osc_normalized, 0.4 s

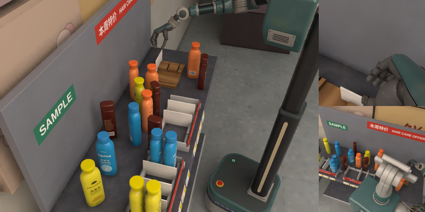R 674 -7 139, -12 40 -91, 93 36 4, 26, tips 15 26 125, 21 67 126, 4 67 126, -12 68 122, -28 70 109. Base. Camera -136 1233 975, 41 -63 -65, -83 -55 1

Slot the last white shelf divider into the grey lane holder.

[-0.001, 0.002, -0.111, -0.008, -0.002, 0.017, 0.45, 0.000, 0.000, 0.000, 0.000, 0.000, 0.000, 0.000, 0.000, 0.000, 0.000, 0.000, 0.000, 0.000, 0.000, 0.000, 0.000, 0.000, 0.000]
